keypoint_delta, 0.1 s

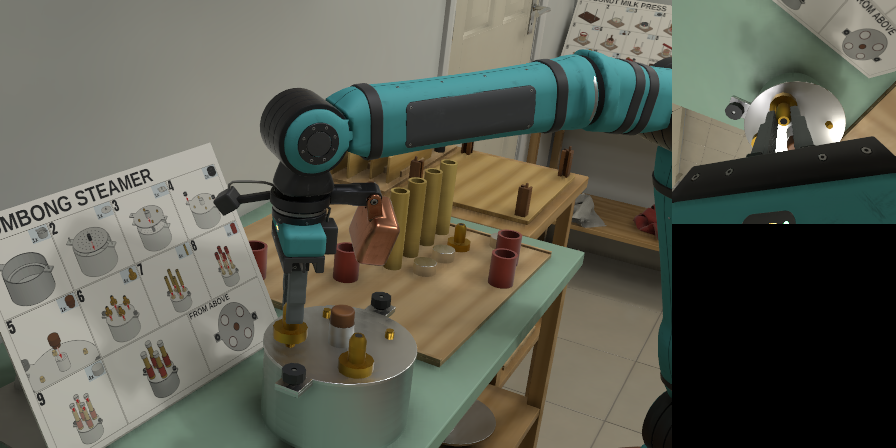R -13 537 1003, 0 100 0, -19 0 98, 20. Camera 1514, 3 39 92, 100 -7 0

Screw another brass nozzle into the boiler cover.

R501506500496499520503499482
